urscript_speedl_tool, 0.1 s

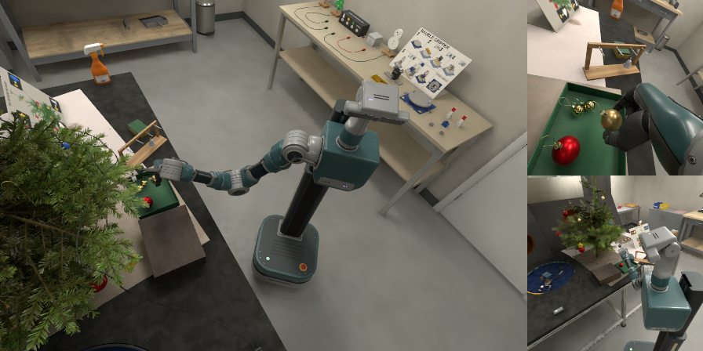R -301 1040 708, -26 96 -8, -29 0 96, 22, tips 15 21 124, 15 71 125, 6 44 66, -10 42 59, -21 41 53. Base. Camera 1137, 12 80 59, 99 -15 0

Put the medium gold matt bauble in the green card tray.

speedl(in_tool([0.015, 0.005, 0.072, -0.03, 0.11, 0.00]), a=5)
rq_move(235)
set_thumb([0.000, 0.000, 0.000])
set_index([0.000, 0.000, 0.000])
set_middle([0.000, 0.000, 0.000])
set_ring([0.000, 0.000, 0.000])
set_little([0.000, 0.000, 0.000])
set_base([0.000, 0.000, 0.00])
